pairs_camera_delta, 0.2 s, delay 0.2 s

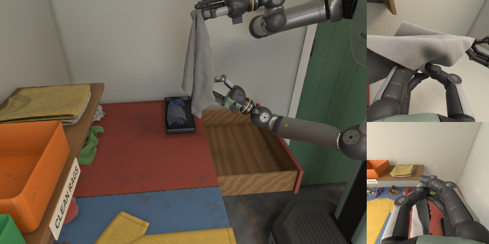R 51 -342 848, -98 21 5, -9 -59 80, 0, tips 0 -5 145, 23 -8 142, 0 8 149, -23 -2 144. L 89 -146 961, -83 -54 -10, 53 -73 -44, 0, tips 0 2 142, 23 0 143, 0 -12 148, -23 -1 143. Base. Camera 1511, -3 -84 -54

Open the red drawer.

R: position x=+5 y=-2 z=+50 rotation rx=+6.1 ry=-1.5 rz=+0.0 grip=+1 thumb thumb_x=+0 thumb_y=+16 thumb_z=-9 index index_x=+0 index_y=+0 index_z=+0 middle middle_x=+0 middle_y=-16 middle_z=-7 ring ring_x=+0 ring_y=-2 ring_z=-1 | L: position x=+17 y=+2 z=-5 rotation rx=+1.5 ry=+8.2 rz=-4.3 thumb thumb_x=+0 thumb_y=-9 thumb_z=-5 index index_x=+0 index_y=+0 index_z=+0 middle middle_x=+0 middle_y=+13 middle_z=-5 ring ring_x=+0 ring_y=+1 ring_z=+0 | base forward=+0 left=+0 turn_left=+0.0
